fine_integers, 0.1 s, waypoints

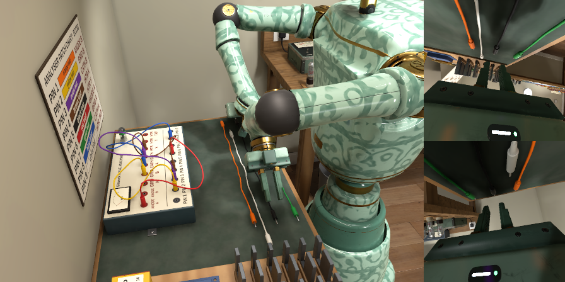R 351 -242 56, -1 -79 -61, 100 0 -1, 21. L 353 200 56, 0 78 -62, -100 0 0, 21. Base. Camera 576 848 699, -9 -82 -56, -99 15 -6
35140,-24211,5591,16719,16847,-8329,2128,35289,19962,5609,-16867,16798,8094,2130,0,0,0

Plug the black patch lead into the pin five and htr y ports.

35042,-24175,5199,16657,16845,-8310,2128,35352,19971,5360,-16844,16835,8070,2038,-2,-4,-1
